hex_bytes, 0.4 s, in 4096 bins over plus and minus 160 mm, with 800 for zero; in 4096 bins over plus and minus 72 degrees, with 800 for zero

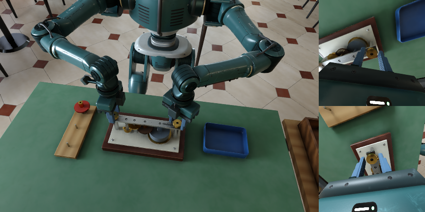R -141 614 452, 0 100 0, 20 0 98, 39. L 81 614 422, 0 100 0, 77 0 -64, 38. Base. Camera 1586, 2 78 63, 100 -3 0

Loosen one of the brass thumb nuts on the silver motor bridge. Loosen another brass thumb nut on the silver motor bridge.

800800800800800800FFF800800800800800800FF8800800800
